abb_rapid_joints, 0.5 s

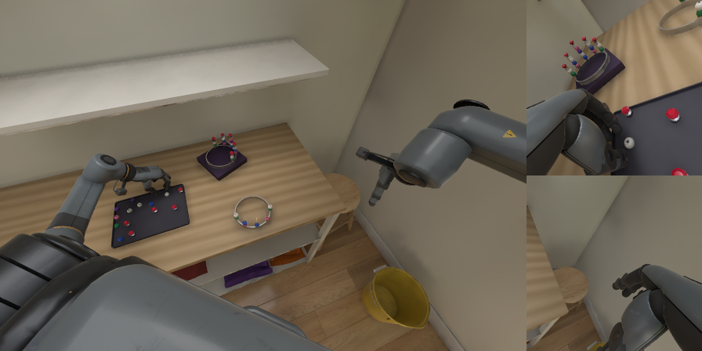R joints 70 70 -65 118 -125 81 -98, 520 -144 1073, 0 0 -100, 96 -28 0, 96, tips 17 -13 122, 29 106 123, 6 107 125, -18 107 121. L joints -8 45 24 57 -97 66 99, 407 580 830, -1 0 -100, -90 44 1, 22, tips 17 -28 124, 25 -66 125, 6 -66 125, -13 -40 66. Torso joints 751. Camera 121 28 1500, 58 23 -78, 36 -93 0
T_ROB_R: MoveAbsJ [69.7,70.5,-65.2,118.5,-125.3,81.2,-97.7], vmax, fine, tool0;
T_ROB_R: g_MoveTo 96.0;
T_ROB_R: Set_thumb [16.9,-12.7,121.9];
T_ROB_R: Set_index [29.1,106.0,123.5];
T_ROB_R: Set_middle [5.6,107.0,124.6];
T_ROB_R: Set_ring [-18.0,106.8,121.1];
T_ROB_L: MoveAbsJ [-8.2,44.5,23.7,56.9,-96.8,65.8,98.7], vmax, fine, tool0;
T_ROB_L: g_MoveTo 22.0;
T_ROB_L: Set_thumb [16.8,-27.7,123.8];
T_ROB_L: Set_index [25.3,-66.4,124.9];
T_ROB_L: Set_middle [5.6,-65.9,125.2];
T_ROB_L: Set_ring [-13.1,-40.0,66.5];
Set_torso [751.1];

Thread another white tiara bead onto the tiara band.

T_ROB_R: MoveAbsJ [69.7,70.5,-65.2,118.4,-125.3,81.2,-97.7], vmax, fine, tool0;
T_ROB_L: MoveAbsJ [-7.3,42.6,25.7,56.9,-100.0,66.6,98.5], vmax, fine, tool0;
T_ROB_L: g_MoveTo 22.5;
T_ROB_L: Set_thumb [16.9,-27.5,124.0];
T_ROB_L: Set_index [25.7,-65.8,124.7];
T_ROB_L: Set_middle [5.6,-66.0,125.1];
T_ROB_L: Set_ring [-13.1,-40.0,66.6];
